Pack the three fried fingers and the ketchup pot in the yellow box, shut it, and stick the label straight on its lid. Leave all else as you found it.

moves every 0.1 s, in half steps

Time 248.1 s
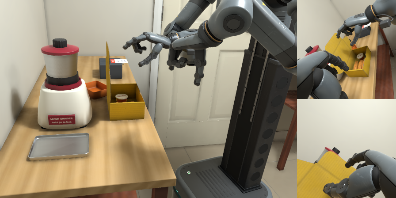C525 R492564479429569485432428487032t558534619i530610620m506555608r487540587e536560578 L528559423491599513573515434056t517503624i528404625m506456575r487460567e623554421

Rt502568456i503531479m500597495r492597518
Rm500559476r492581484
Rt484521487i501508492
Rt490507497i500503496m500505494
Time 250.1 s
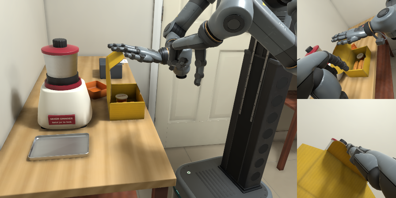C525 R485578477429569486433427486028t558603574i533643596m506652602r478642600e536560578 L528559423491599513573515434056t517503624i528404625m506456575r487460567e624554421

R531540507r500502495e513508506
R525544507r500503494e510506503
R520546504r500501496
R514548504r500501499
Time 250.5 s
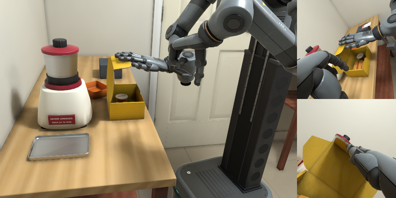C525 R491587478429569486433428486028t558603574i533643596m506652602r478644596e539562578 L528559423491599513573515434056t517503624i528404625m506456575r487460567e623554421

R508548503
R500548500i500499501r500500502
R492550499m500499502r500501500
R482546498m500498503r500499502
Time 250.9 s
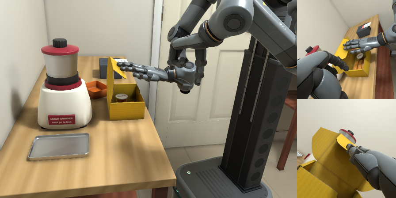C525 R491597478428568486433427486030t558603574i533643596m506656597r478645596e541563577 L528559423491599513573515434056t517503624i528404625m506456575r487460567e623554421

R478536498i500499501m500497504
R484518496m500496505
R498502500m500496505
R516488504m500496505
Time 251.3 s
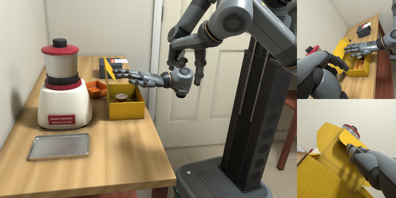C525 R488601478429569486433427486029t558603574i533642597m506655599r478644597e541563575 L528559423491599513573515434056t517503624i528404625m506456575r487460567e623554421

R531476507m500496504e500500514
R545458515
R551444526m500498502
R557434534
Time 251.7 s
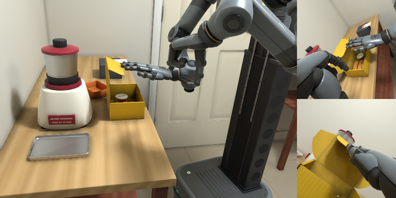C525 R497593481429569486432428486027t558603574i533642597m506651604r478644597e542564580 L528559423491599513573515434056t517503624i528404625m506456575r487460567e623554421

R554430538m500501499
R543442531m500502498
R528462521e500496518
R515482512
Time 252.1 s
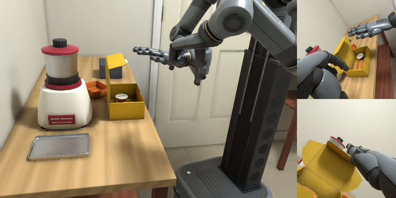C525 R507581488429569486432428486028t558603574i533642597m506652602r478644597e544563587 L528559423491599513573515434056t517503624i528404625m506456575r487460567e623554421

R504494502m500501499
hold
hold
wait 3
R502500498
